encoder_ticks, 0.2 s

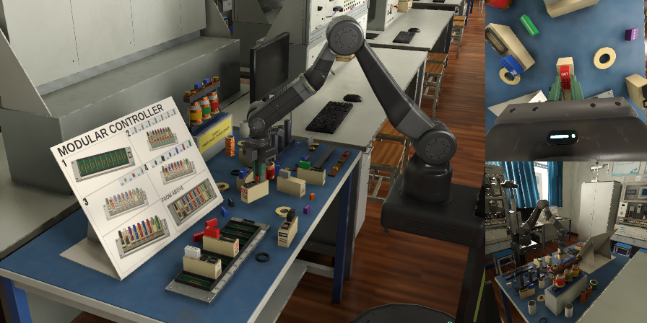R joints -22 49 81 0 51 132, 583 145 99, 0 0 -100, -94 34 0, 15. Torso joints 488. Base. Camera -96 1613 886, 41 -81 -41, -89 -45 -1
1794,2601,2966,2050,2624,3550,15,488,0,0,2048

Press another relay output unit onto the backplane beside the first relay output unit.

1789,2544,2945,2050,2703,3510,0,489,0,0,2048
